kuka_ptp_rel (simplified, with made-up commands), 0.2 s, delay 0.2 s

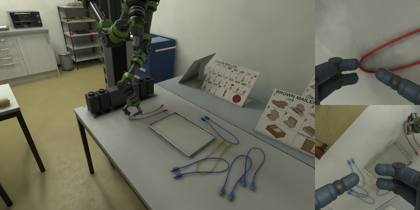R joints -10 49 85 -23 -99 -154, 719 -159 1257, 0 0 -100, -89 45 0, 22, tips 0 -20 129, 12 19 130, -12 19 130. L joints -48 19 47 -32 -76 -66, 413 -89 747, -7 -12 -99, 57 81 -14, 22, tips 0 20 129, 12 -20 131, -12 -20 130. Torso joints 751. Base. Camera 1433 -453 1479, -75 42 -51, 47 88 3

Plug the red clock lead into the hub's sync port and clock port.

R: GRIP(21.7)
L: PTP_REL {A1 -0.07, A2 -1.50, A3 5.09, A4 0.32, A5 -3.09, A6 -1.85}
L: GRIP(22.0)
